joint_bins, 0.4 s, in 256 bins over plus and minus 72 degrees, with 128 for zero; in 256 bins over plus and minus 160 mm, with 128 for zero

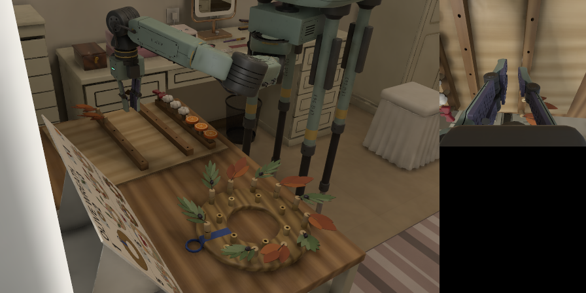R joints -31 104 75 104 72 101 24, 654 -186 138, -1 1 -100, 98 -18 -1, 17. Torso joints 590. Base. Camera 1293 722 672, -65 -55 -52, -67 74 5

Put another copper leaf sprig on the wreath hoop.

156 129 135 109 132 126 193 36 128 128 128 128
